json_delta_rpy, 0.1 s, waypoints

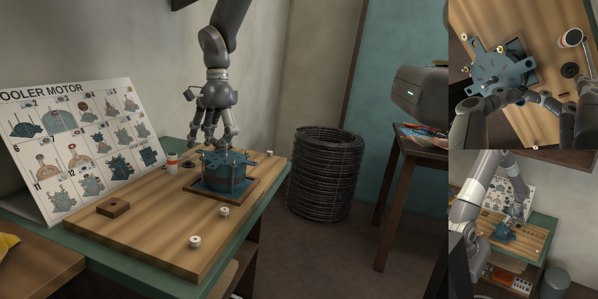R 548 -86 116, -12 15 -98, 80 -58 -19, 3, tips 0 -15 158, 30 102 173, 0 11 159, -30 103 173. Camera 305 635 379, 28 -90 -34, -95 -32 6

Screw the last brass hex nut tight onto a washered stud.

{"arm": {"rotation": {"roll": -9.5, "pitch": 4.3, "yaw": -53.5}, "grip": 0.00, "thumb": {"thumb_x": 0.0, "thumb_y": 8.4, "thumb_z": -4.5}, "index": {"index_x": 0.0, "index_y": -6.3, "index_z": 3.0}, "middle": {"middle_x": 0.0, "middle_y": -12.3, "middle_z": -6.6}, "ring": {"ring_x": 0.0, "ring_y": -6.3, "ring_z": 3.0}}}
